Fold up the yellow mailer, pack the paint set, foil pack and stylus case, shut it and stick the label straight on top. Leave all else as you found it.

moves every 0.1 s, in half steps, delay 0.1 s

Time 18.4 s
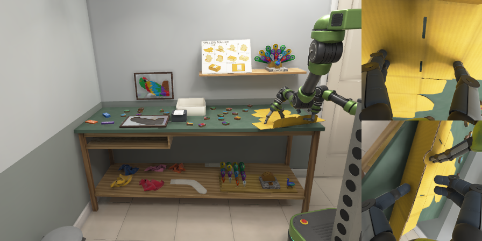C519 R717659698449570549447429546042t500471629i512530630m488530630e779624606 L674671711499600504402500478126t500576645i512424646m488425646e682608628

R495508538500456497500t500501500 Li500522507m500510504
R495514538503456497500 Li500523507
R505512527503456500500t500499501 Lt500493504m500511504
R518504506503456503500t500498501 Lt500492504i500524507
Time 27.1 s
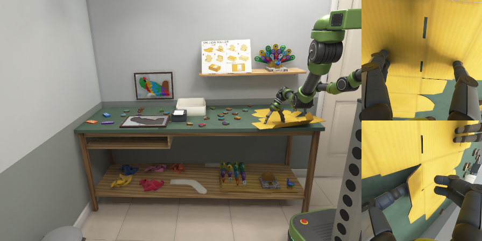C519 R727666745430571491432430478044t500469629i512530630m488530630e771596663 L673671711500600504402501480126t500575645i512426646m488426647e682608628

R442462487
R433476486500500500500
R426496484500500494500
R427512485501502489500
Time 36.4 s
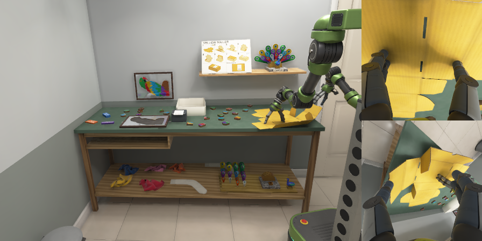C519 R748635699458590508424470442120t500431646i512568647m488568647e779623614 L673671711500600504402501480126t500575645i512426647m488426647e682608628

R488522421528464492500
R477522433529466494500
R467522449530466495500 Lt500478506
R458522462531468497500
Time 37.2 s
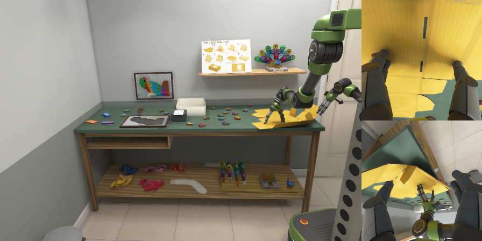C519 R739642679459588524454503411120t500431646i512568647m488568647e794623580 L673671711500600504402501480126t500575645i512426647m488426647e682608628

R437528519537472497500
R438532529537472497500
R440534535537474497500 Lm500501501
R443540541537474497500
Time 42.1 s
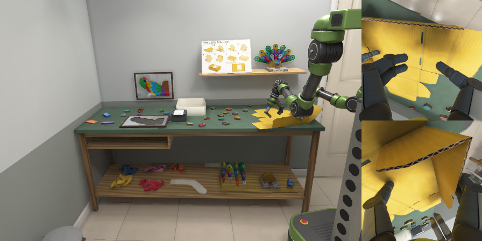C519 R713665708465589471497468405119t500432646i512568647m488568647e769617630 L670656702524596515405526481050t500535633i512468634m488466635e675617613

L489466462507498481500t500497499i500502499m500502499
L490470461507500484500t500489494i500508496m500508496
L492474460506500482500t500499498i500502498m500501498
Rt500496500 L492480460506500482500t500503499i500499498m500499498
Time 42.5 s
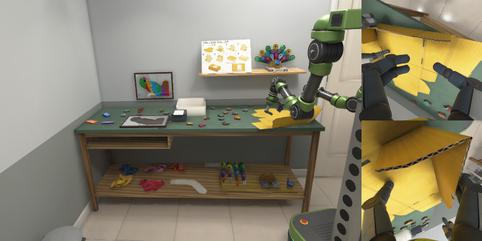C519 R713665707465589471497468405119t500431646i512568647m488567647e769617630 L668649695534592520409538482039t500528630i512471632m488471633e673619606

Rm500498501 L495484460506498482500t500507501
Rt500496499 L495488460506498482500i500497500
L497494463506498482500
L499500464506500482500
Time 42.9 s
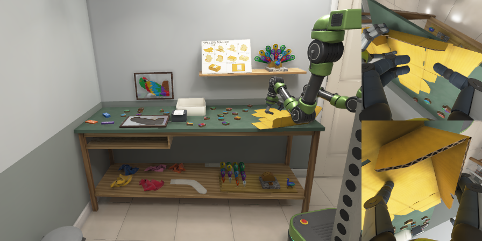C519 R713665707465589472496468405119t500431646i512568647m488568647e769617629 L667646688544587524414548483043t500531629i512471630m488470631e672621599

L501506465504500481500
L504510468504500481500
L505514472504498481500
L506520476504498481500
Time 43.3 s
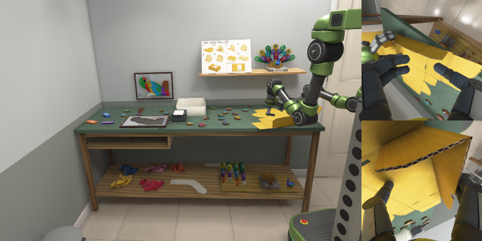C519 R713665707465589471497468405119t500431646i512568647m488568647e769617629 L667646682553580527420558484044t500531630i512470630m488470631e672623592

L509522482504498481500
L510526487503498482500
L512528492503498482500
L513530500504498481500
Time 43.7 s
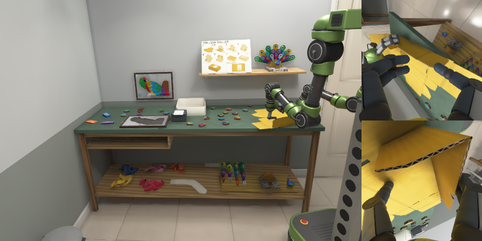C519 R713665707465589471497468405120t500431646i512568647m488568647e769617630 L669649678562573530428567485044t500531630i512470630m488470631e673624587

L514530507504498481500
Rm500498501 L514530517506498482500
L515528527504498483500
L513526537503500485500
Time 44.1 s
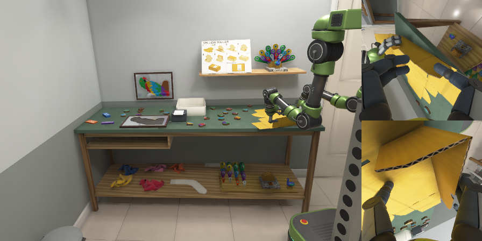C519 R713665707465589471497468405120t500431646i512568647m488568647e769617630 L671654678569564533436576486044t500531630i512470630m488470631e673624584

L504516551498502488500
L498508562494506492500
L500502568493514498500
Rt500497499m500497501 L511500569496520501500
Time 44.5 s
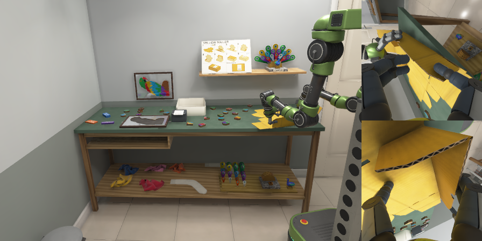C519 R713665707465589471497468405120t500431646i512568647m488569647e769617630 L673657686574559532442580487044t500531630i512470630m488470631e671623591

Rm500497500 L527500563500522503500
Rm500500499 L545500553500522503500
L556500539500520503500
Rt500499500m500502500 L563500525500520503500
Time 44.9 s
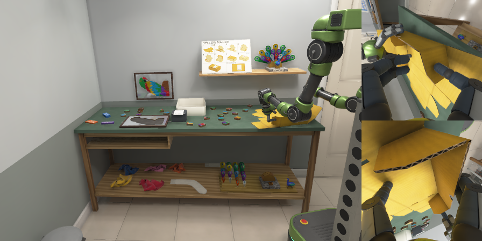C519 R713665708465589472496469405121t500429645i512568647m488566647e769617629 L677657697578560520440580494044t500531630i512470630m488470631e668619606

L566500507500518500500
Rt500500501 L564500493500518500500
L556500479500516500500t500499500
L546502471500514500500
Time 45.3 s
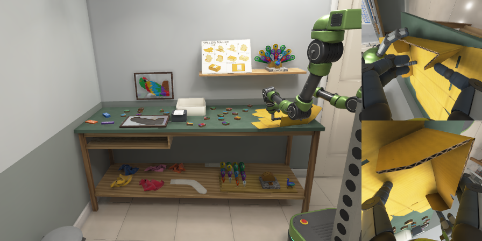C519 R713665708465589472496469405122t500429645i512568647m488569646e769617629 L687657699579561512439579499044t500532630i512470630m488470631e670618608

Rt500501500 L535502467500512500500
L527502470498510501500
Rm500497500 L514500480
Rt500501501m500496501 L508502488
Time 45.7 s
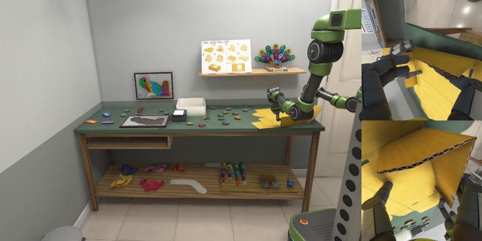C519 R713665708465589472497469405122t500430645i512568647m488571646e769617629 L693657694579561506439579504044t500532630i512470630m488470631e672620605

Rt500501501m500494502 Lt500498499
L503502495499500498500
Ri500499500m500493502 L502502496
hold
Rt500501501m500492503
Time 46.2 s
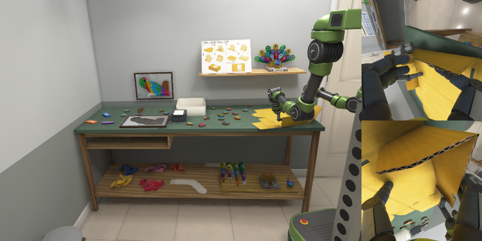C519 R713665708465589472498469405122t500431645i512569646m488571645e769618629 L694657693579561505439579506045t500532629i512470630m488470631e673620605

Ri500499500m500492503 Lt500497499
L495502504497496500500
Rm500491503 L486502517497494500500
Rm500491503 L475500529499490498500t500497500
L464498535500488500500
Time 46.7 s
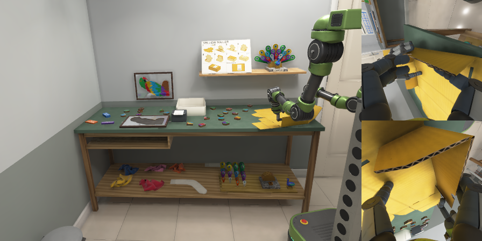C519 R713665708465589472497469405120t500431645i512568646m488567647e769617629 L693657695579561507439579504042t500530629i512470630m488470631e672619606

L459500529500488500500
L454500520500488500500
L452500512500488500500t500501500
L451500505500486500500
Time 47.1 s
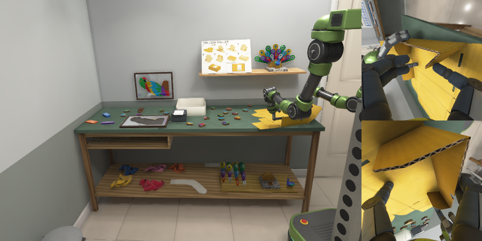C519 R713665708465589471497468405119t500431645i512568646m488566647e769617630 L686657699579561511439579500042t500529629i512470630m488470631e670618609

Rm500496501 L451500495500486500500t500502500
Rm500497501 L451500486502488499500
L453500506500492500500
Rm500498501 L454502544500494506500
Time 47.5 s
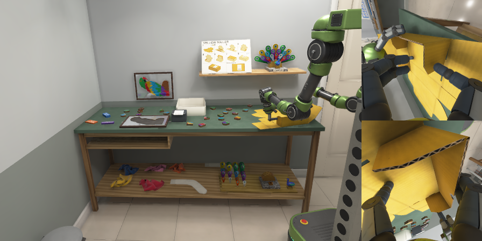C519 R713665708465589471497468405118t500431645i512568646m488566647e769617630 L677657698578560518439579496043t500531629i512470630m488470631e668619607

Rt500501501 L452504580498496510500
Rm500499500 L451506597498496513500
L449508598496496514500
Rm500499500 L448512596496496517500
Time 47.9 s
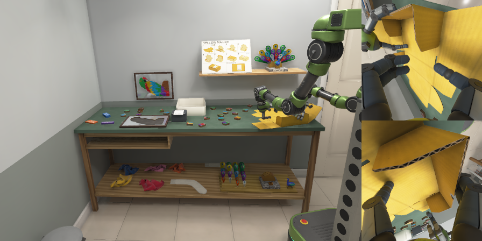C519 R713665708465589472497469405119t500431646i512568646m488567647e769617630 L669658711574564519436576493044t500531629i512470630m488470631e664614617

L446518588496496519500
Rm500499500 L447526579497494524500
L454534557497494521500
Rm500499500 L466540531499496517500
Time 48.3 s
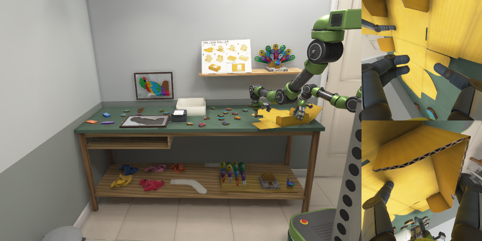C519 R713665708465589472496469405119t500431646i512568646m488567647e769617629 L658662727565574519427567489044t500531629i512470630m488470631e659599636

L479540510
Rt500499500m500500501 L488536502
L494526500
hold
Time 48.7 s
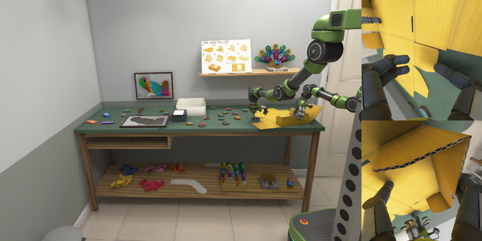C519 R713665708465589472496469405120t500431646i512568646m488568647e769617629 L655668728562576519425565488044t500531629i512470630m488470631e658597639

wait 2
Rm500498500
hold
Rm500498500
hold
L500502503
L501504504
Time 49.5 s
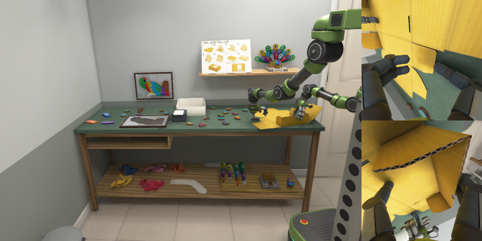C519 R713665708465589472496469405120t500431646i512568646m488568646e769617629 L655669728562576519424564488044t500531629i512470630m488470631e658597639

Rm500498501
hold
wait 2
L500506500500498500500
L502510499
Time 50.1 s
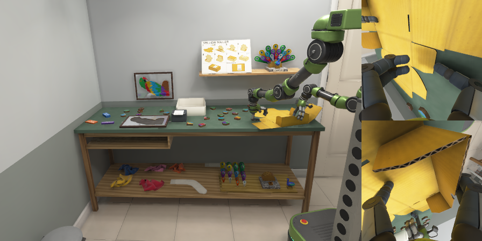C519 R713665708465589472496469405120t500431646i512568646m488568647e769617629 L655670729562576519424564488044t500531629i512470630m488470631e658596640

L506510500
L510506502
L515506503
L515504503t500502502
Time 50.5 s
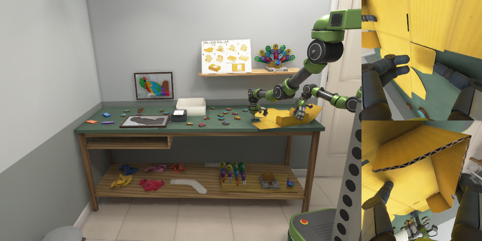C519 R713665708465589472496469405120t500431646i512568646m488568647e769617629 L656670729561576520424564488042t500530628i512470630m488470631e658596640

L514504501
L514502501t500503502
L514498501498500501500
L514492501498500504500
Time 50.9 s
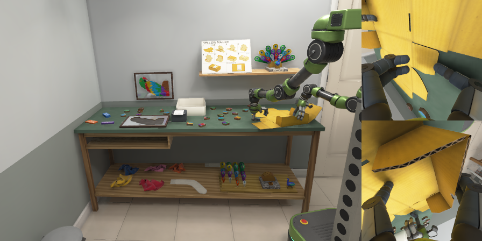C519 R713665708465589472496469405120t500431645i512568646m488568647e769617629 L657670729561577520424564487044t500532629i512470630m488470631e659596640

Rm500499500 L514484501496500508500
L514478501496500511500
L518472503496500514500t500496500
L522470505496500517500t500495499
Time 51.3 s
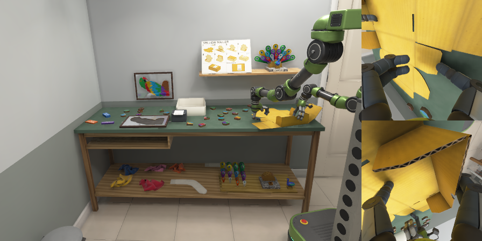C519 R713665708465589472496469405120t500431646i512568646m488568646e769617629 L658668729557580519421560486048t500536631i512470630m488470631e661598639

Rt500500499 L528468505496500519500t500494499
L534470506494500521500t500493499
L541472508494500524500t500492498
Rt500501501 L546474508494500524500t500491498
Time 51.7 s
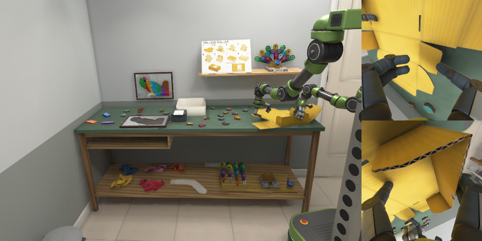C519 R713665708465589472496469405120t500430644i512568646m488568646e769617629 L660662730547586517415550485048t500535631i512470630m488470631e665598639

Rm500498501 L550480510494500524500
Rt500501502 L546484508494500518500t500493499
L520486502498502501500
L486486496503500482500t500498501
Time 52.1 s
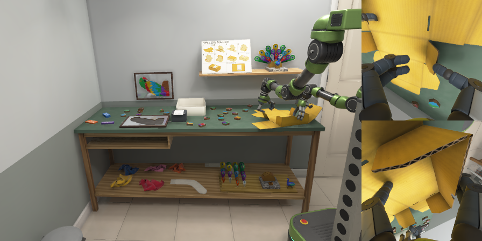C519 R713665708465589472496469405121t500430645i512568646m488568646e769617629 L667657732534593514408536483040t500528628i512470630m488470631e671597641

L451506489507500465500t500500501
Rt500501501 L430530486509500458500t500504501
L435562485509500455500t500505501
L454576489510500460500
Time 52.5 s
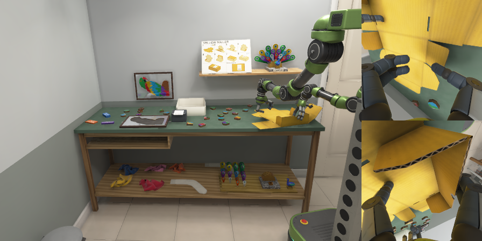C519 R713665708465589472496469405120t500431645i512568646m488568646e769617629 L662658730547586516415550485039t500527629i512470630m488470631e665598639

L490562498507500471500
L524536506506500482500
L547504512507500486500
Rm500497501 L556480513510502487500
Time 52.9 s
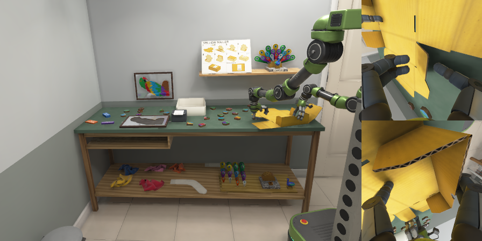C519 R713665708465589472496469405120t500431646i512568646m488568647e769617629 L658668729564574520426566488043t500531630i512470630m488470631e658596639

L553460513510502487500
L551452514508502488500
L557462515
L567480517500500500500
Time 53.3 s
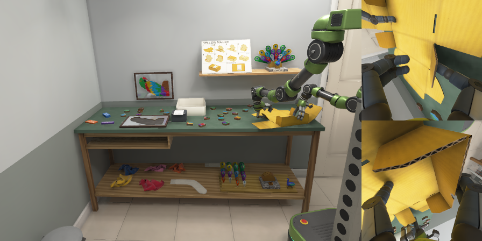C519 R713665708465589472496469405120t500431646i512568646m488568647e769617629 L668662732570568524432573492044t500532630i512470630m488470631e662599637

L572498517498498507500
L571514516496498511500
L561528514498498513500
L549540511498500513500
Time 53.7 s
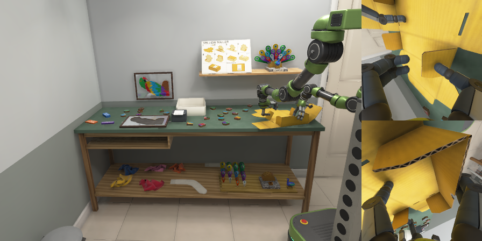C519 R713665708465589472496469405120t500431646i512568646m488568647e769617629 L679661734568570523430571491045t500532630i512470630m488470631e667599639

L536544509498500510500
L524542506498500507500t500499500
L514530504
L506514500
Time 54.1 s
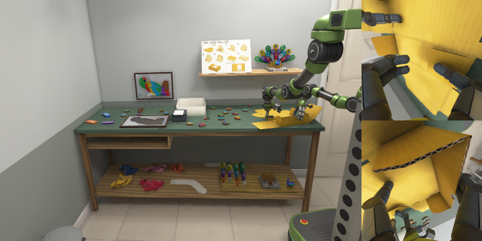C519 R713665708465589472496469405120t500431646i512568646m488568647e769617629 L686668736563575523425566490041t500529628i512470630m488470631e671596642

Rt500502501 L497496497500500497500
L490478495500500494500t500504502
Rm500498500 L479466494502500490500t500505502
L469460492501500489500
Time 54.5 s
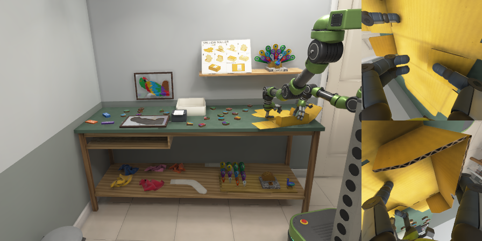C519 R713665708465589472496469405120t500431646i512568646m488568647e769617629 L685667736563574523426566490042t500529629i512470630m488470631e671597641

L461464491502502487500
L457472489502502487500
L453482490502502490500
Rm500499500 L451490489501500492500t500499500
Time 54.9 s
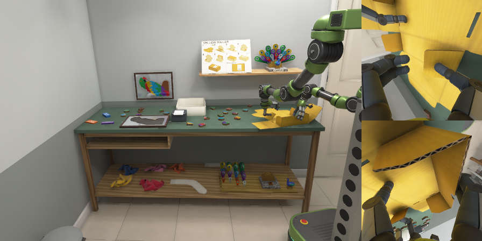C519 R713665708465589472496469405119t500431646i512568646m488567646e769617629 L679660734569569523431572492045t500532630i512470630m488470631e666599638

L450498490500500494500
Rm500500501 L450504490502500499500
L450498500500498513500
L448486513501492526500
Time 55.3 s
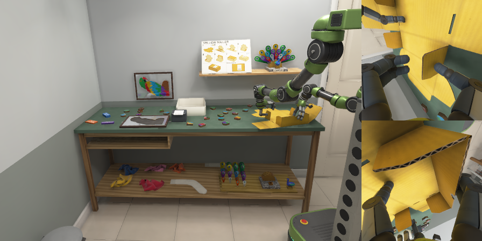C519 R713665708465589472496469405119t500431646i512568646m488568646e769617629 L671660733571567524433574492044t500532630i512470630m488470631e662599638

L450478524501490536500
L452478530502490540500
L456486535504490541500
L460496539505490540500
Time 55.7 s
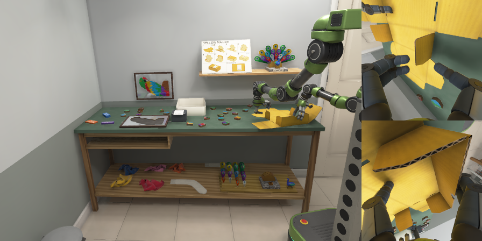C519 R713665708465589472496469405120t500431646i512568646m488569647e769617629 L662657736556578527421561489044t500532630i512470630m488470631e663598638

Rm500497501 L468508540506490542500
L473518539508490540500
L481528537511490541500
L487534534512490539500
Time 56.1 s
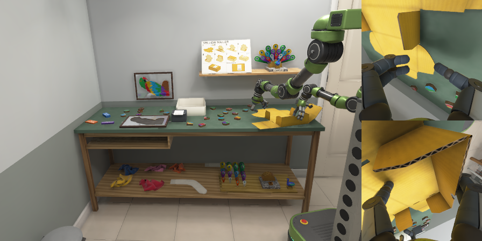C519 R713665708465589472496469405120t500431646i512568646m488569647e769617629 L654659743531589534409538485044t500532630i512470630m488470631e667595643

Rt500501500 L496538529515490540500
L502540524515490540500
L509536516517490538500
Rm500497500 L510530512517492535500
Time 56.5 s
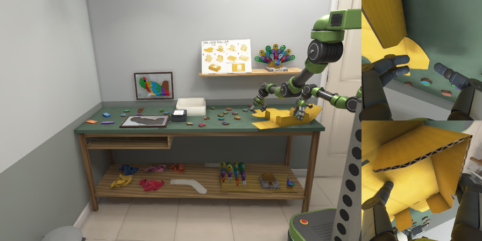C519 R713665708465589472496469405120t500431645i512568646m488569647e769617629 L653665749508590542403517482044t500532630i512470630m488470631e672594644

Rt500502501m500496500 L508520506514494525500
hold
hold
hold
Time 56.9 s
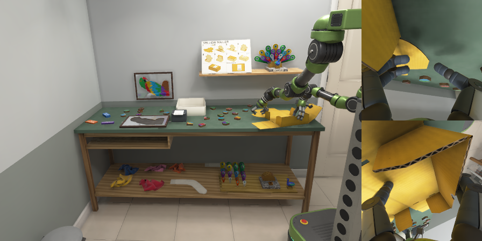C519 R713665708465589472496469405119t500431645i512568646m488567646e769617629 L653668750494587548402505480044t500532630i512470630m488470631e675595644

Rm500499501
Rt500502502
R501528489 L503500495
R501532489 L508498485
R501534489 L509488474497500503500
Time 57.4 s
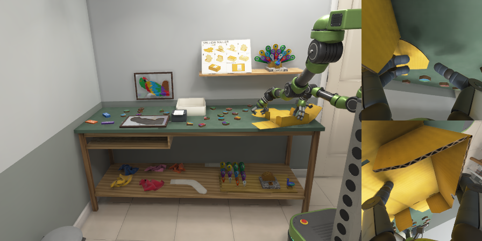C519 R713665708465589472496469405119t500431646i512568646m488568646e769617629 L654668749494587549402505480044t500532630i512470630m488470631e676596642

Rm500498501 L510474465491496508500
L509462461483492511500
L510458460479490515500
L512458458476490518500
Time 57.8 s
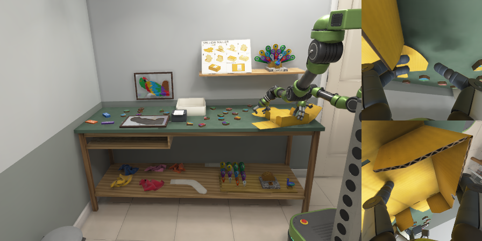C519 R713665708465590473496470405119t500432646i512568646m488569646e769617629 L655664744490589545403500477044t500532630i512470631m488470631e677600639

Rt500499500 L512460456476490521500
R501534486 L512462453476490521500
Rt500497499 L514468449474492519500
L514478449473492520500
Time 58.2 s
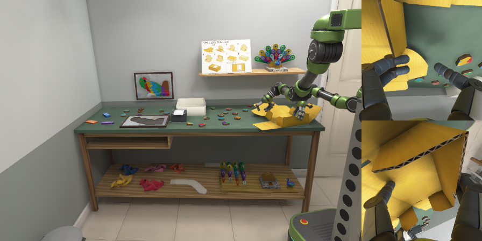C519 R713665708465590473497470405117t500434647i512568646m488569646e769618629 L657657737477592531405486472044t500532630i512470631m488470631e681599639

Rt500496499m500496502 L514484449471494519500
Rt500495499 L512492453473494518500
Rm500495502 L509500455476496515500
Rt500494499m500494502 L507506465482498513500
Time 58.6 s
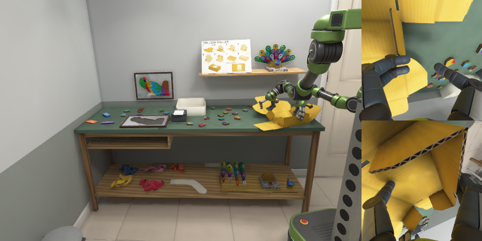C519 R713665708465589472498470405118t500434646i512568646m488570646e769617629 L659652728466593516409471471043t500532630i512472629m488470631e684598639

L505510478488500508500i500496503
Rt500494498m500493502 Li500495503
Rt500493498 Li500493504
L497514497i500492504
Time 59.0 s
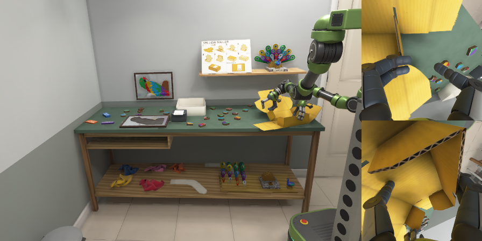C519 R713665707464589472498470405118t500433646i512568646m488569647e769617629 L660651724462592509411465472042t500532630i512474628m488470631e685598640

Rt500493498 Li500492505
L498514494i500491505
Rt500492498 L502516477497494503500i500491505
L506518461496488501500i500490505
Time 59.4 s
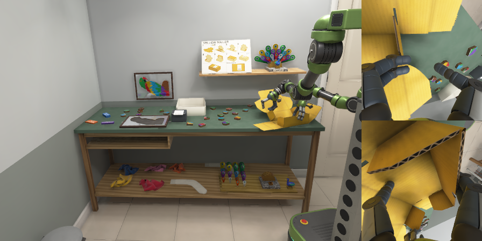C519 R713665707464589472498469405118t500432646i512568646m488568647e769617629 L660651724462592508411465472043t500532630i512473629m488470631e685598639

L510520447496486501500
L513522444496490501500i500490505
Rt500492497 L515524443497494503500i500489505
Rm500496501 L514524446500498503500
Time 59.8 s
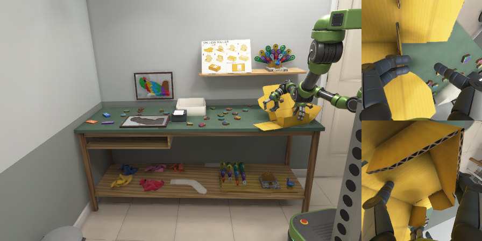C519 R713665707464589472498469405119t500432646i512568646m488567647e769617629 L662651716462593505412466465043t500532630i512472630m488470631e686602635

L513528447i500490504
L511530451503500503500
Rt500492498 L511528454505500503500
L510526460511500504500i500498500
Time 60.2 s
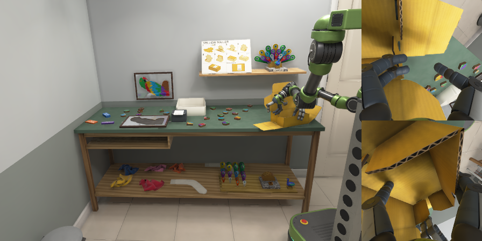C519 R713665707465589472498469405119t500431645i512568646m488566647e769618629 L665654706462592505413466464047t500532630i512464633m488470630e686609626

Rt500492498m500498500 L508522469515500506500i500503499
L506520479516500507500i500507497
L504520486i500507497m500498501
Rm500497501 L501518492504502505500i500505498
